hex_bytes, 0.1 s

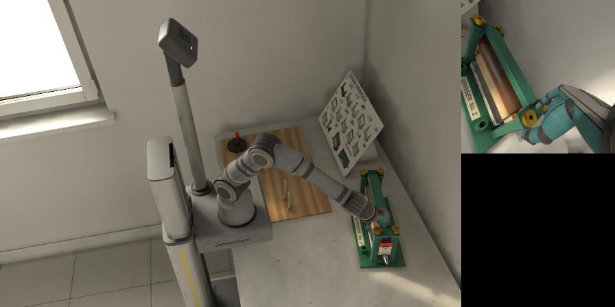R 343 1335 1027, 0 100 0, 95 0 31, 27, tips 12 12 104, 13 67 106, 6 36 62. Base. Camera 2283, -8 67 73, 99 12 0

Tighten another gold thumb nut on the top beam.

7FE809810800800800A958008008007FC7F3801800800800800800800
